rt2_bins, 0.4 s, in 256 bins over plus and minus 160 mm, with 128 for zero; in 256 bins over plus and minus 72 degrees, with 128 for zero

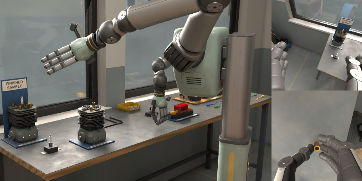R 349 -356 48, 2 0 -100, -95 30 -2, 10, tips 0 -14 145, 23 10 146, 0 14 147, -23 11 146. L 470 420 470, 86 -7 -50, -8 -100 0, 126, tips 0 76 145, 23 -74 147, 0 -74 147, -23 -74 147. Base. Camera -253 1536 661, 36 -91 -22, -93 -37 1

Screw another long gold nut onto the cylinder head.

0 169 159 165 114 110 168 255 128 128 128 128 128 128 128 128 128 128 128 128 128 128 128 128 128 128 0 128 128 128 128 128 128 128 128 128 128 128 128 128 128 128
